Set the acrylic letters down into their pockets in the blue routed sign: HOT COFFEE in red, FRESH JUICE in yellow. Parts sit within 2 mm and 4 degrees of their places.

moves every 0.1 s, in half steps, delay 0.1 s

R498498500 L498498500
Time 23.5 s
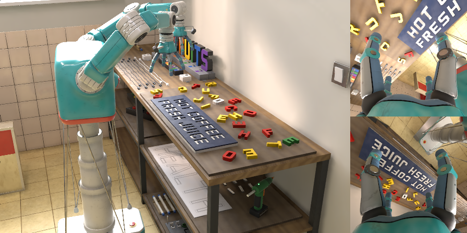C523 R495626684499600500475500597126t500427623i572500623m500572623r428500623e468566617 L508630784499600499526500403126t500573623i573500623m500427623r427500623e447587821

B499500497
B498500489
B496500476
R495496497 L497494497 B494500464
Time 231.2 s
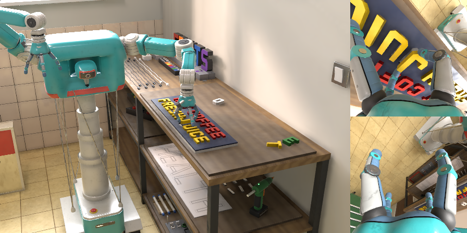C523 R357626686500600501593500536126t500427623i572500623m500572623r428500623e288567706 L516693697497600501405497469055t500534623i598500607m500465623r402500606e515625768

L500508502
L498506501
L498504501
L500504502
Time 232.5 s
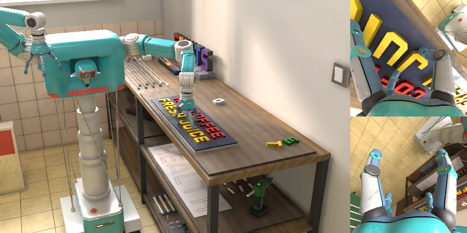C523 R357626686500600501593500536126t500427623i572500623m500572623r428500623e288567706 L516696697498600501405498469057t500535624i598500607m500465624r402500606e514627767

Lt500501500m500498500
L500496502t500502499m500496500
L500488502t500504499m500495500
L500478502t500505500i499500501m500494500r501500501
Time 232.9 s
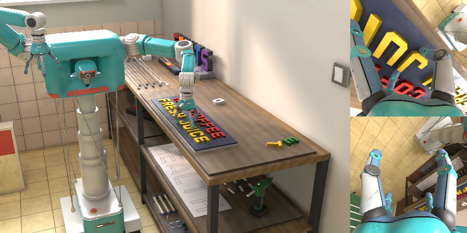C523 R357626686500600501593500536126t500427623i572500623m500572623r428500623e288567706 L516696697498600502405498469061t500537623i598500607m500463623r402500606e514627767

L498462501t500503500m500497500r502500502
L498448501
L500440502i499500501
L500440502
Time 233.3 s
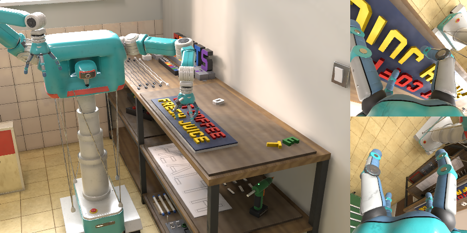C523 R357626686500600501593500536126t500427623i572500623m500572623r428500623e288567706 L516688697498600501405498469068t500540623i597500607m500459623r403500608e514623768

L500442502
L500444502
L500456502
L500472502
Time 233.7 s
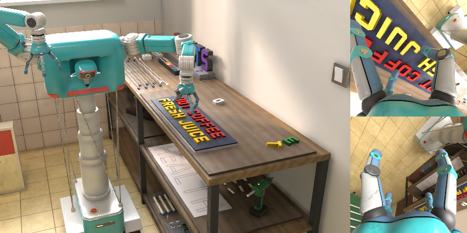C523 R357626686500600501593500536126t500427623i572500623m500572623r428500623e288567706 L516676697498600501405498469068t500540623i597500608m500459623r403500608e515618769

L500486502
hold
hold
hold
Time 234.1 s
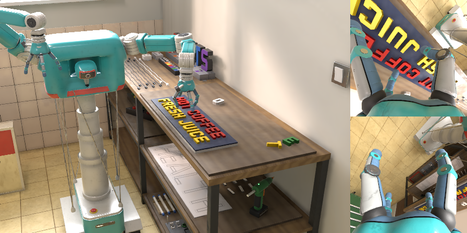C523 R357626686500600501593500536126t500427623i572500623m500572623r428500623e288567706 L516674697498600501405498469068t500540623i597500608m500459623r403500608e514617769

hold
hold
hold
hold
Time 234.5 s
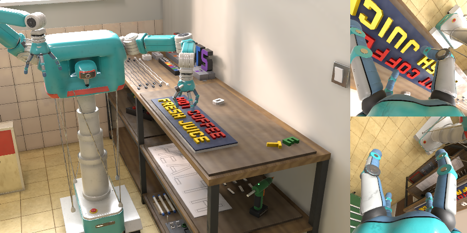C523 R357626686500600501593500536126t500427623i572500623m500572623r428500623e288567706 L516674697498600501405498469068t500540623i597500608m500459623r403500608e514617769

hold
hold
hold
hold
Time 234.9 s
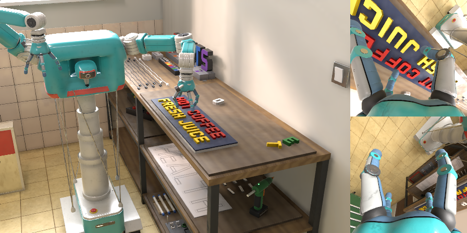C523 R357626686500600501593500536126t500427623i572500623m500572623r428500623e288567706 L516674697498600501405498469068t500540623i597500608m500459623r403500608e514617769

done
